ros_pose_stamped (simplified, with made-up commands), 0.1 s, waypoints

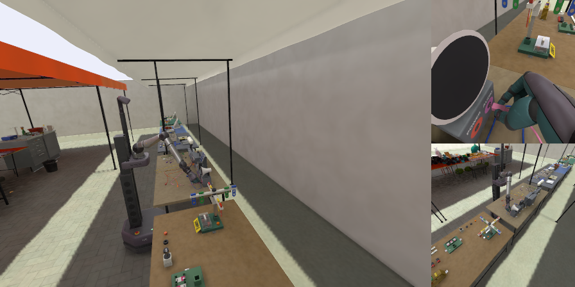R 615 -446 55, 56 3 -83, 6 -100 0, 0, tips 15 35 124, 16 56 126, 6 45 63, -10 43 55, -22 42 50. Base. Camera 328 -2023 882, 28 92 -27, 95 -30 -5
pose: {position: {x: 0.6151, y: -0.4462, z: 0.0552}, orientation: {x: -0.956, y: -0.028, z: -0.291, w: 0.010}}
gripper: {position: 0.0004}
thumb: {thumb_x: 0.0152, thumb_y: 0.0351, thumb_z: 0.1242}
index: {index_x: 0.0158, index_y: 0.0564, index_z: 0.1261}
middle: {middle_x: 0.0064, middle_y: 0.0447, middle_z: 0.0629}
ring: {ring_x: -0.0099, ring_y: 0.0433, ring_z: 0.0553}
little: {little_x: -0.0219, little_y: 0.0425, little_z: 0.0503}
base: {forward: 0.0000, left: 0.0000, turn_left: 0.000}

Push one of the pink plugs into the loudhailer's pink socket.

pose: {position: {x: 0.6187, y: -0.4434, z: 0.0560}, orientation: {x: -0.957, y: -0.029, z: -0.290, w: 0.007}}
gripper: {position: 0.0001}
thumb: {thumb_x: 0.0212, thumb_y: 0.0631, thumb_z: 0.1122}
index: {index_x: 0.0218, index_y: 0.0274, index_z: 0.1111}
ring: {ring_x: -0.0100, ring_y: 0.0435, ring_z: 0.0551}
little: {little_x: -0.0215, little_y: 0.0425, little_z: 0.0503}
base: {forward: 0.0003, left: -0.0001, turn_left: 0.000}
